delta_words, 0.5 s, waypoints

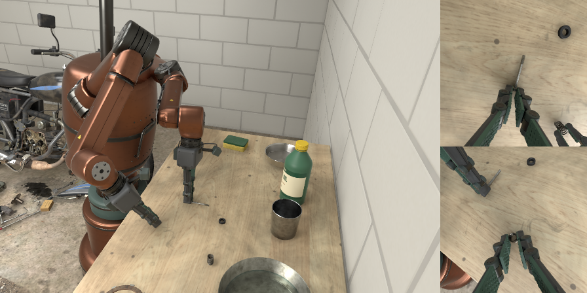R -175 681 717, 43 86 27, 53 0 -85, 16. L -80 689 834, -4 99 -17, -22 -17 -96, 8. Camera 713, 2 51 86, 100 -3 0

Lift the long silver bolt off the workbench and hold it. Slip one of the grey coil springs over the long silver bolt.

R right 3 up 12 tipaway 1 cw 1 tipleft 1 close 15 L right 4 up 14 tipnear 3 cw 4 tipright 3 close 8
